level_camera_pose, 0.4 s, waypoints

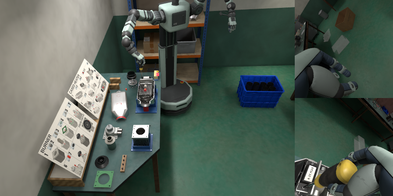R -123 955 1428, -2 100 8, 89 6 -44, 24, tips 13 19 104, 20 57 106, 6 54 104, -8 36 47. L 659 909 1779, 1 100 1, -8 -1 100, 5, tips 13 -26 104, 13 -52 106, 5 -36 63, -9 -34 56. Base. Camera 2060, -5 68 73, 100 7 0
R469739607498600508589506456024t500500500i500500500m500500500r500500500 L665727695501600501492499600005t500500500i500500500m500500500r500500500 B500500500

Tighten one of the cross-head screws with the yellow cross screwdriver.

R467739609507600506516505401009t503523493i498486495m500491497 Lt500501501
